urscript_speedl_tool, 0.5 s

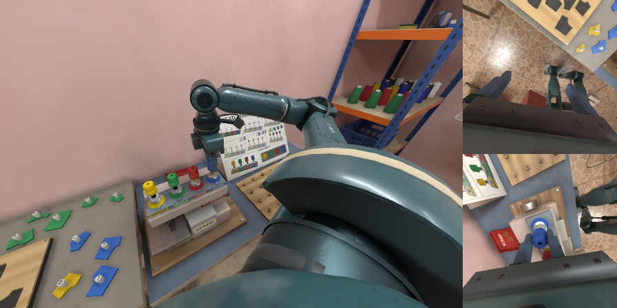R -61 315 363, 1 100 0, 42 0 -91, 29. L -436 227 -158, 0 100 0, 63 0 78, 110. Base. Head -51 37. Camera 1339, 0 60 80, 100 0 0

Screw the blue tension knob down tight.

speedl(in_tool([0.001, 0.000, 0.000, 0.00, 0.00, -0.40]), a=5) # right
rq_move(153) # right
speedl(in_tool([0.000, 0.000, 0.000, 0.00, 0.00, 0.00]), a=5) # left
rq_move(0) # left
set_base([0.000, 0.000, 0.000])
set_head([0.00, 0.00])
